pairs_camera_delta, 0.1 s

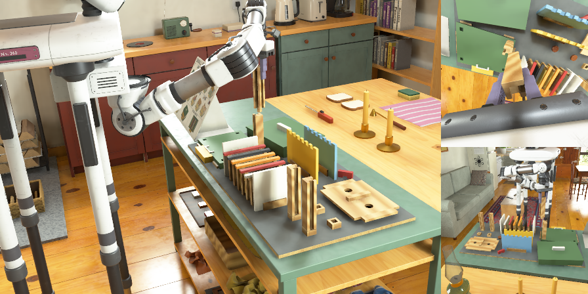R 133 -252 1764, 7 92 39, 75 21 -62, 30. Base. Camera 807, -7 -92 -39

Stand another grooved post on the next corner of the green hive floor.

position x=-20 y=-19 z=+49 rotation rx=+0.5 ry=+6.0 rz=+2.5 grip=-10 | base forward=+0 left=+0 turn_left=+0.0
